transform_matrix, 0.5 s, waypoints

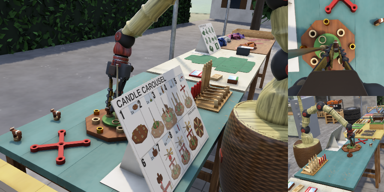R 654 -57 74, 11 30 -95, 94 -35 0, 16. Base. Camera 391 837 500, 13 -92 -38, -99 -16 5
matrix: 0.331 0.937 0.115 0.654 0.887 -0.350 0.301 -0.057 0.323 0.002 -0.947 0.074; gripper: 0.016
base: 0.000 0.000 0.000

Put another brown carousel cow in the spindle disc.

matrix: 0.308 0.946 0.105 0.652 0.898 -0.326 0.295 -0.066 0.313 0.004 -0.950 0.101; gripper: 0.018
